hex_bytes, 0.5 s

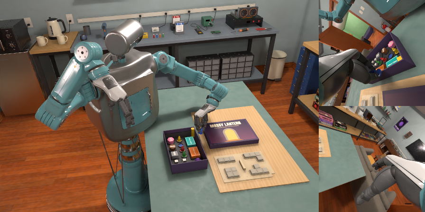R -158 483 682, 0 100 0, 66 0 -75, 96, tips 15 -12 123, 21 106 124, 4 106 125. L 167 850 1032, -2 94 -34, 86 19 47, 1, tips 15 -36 124, 16 -58 125, 7 -45 64. Base. Camera 958, -3 56 83, 100 6 0

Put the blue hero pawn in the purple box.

8008008008008008000008008008008008008008008008009EC3F684899E913B3EFFF800800800800800800800800800800800800
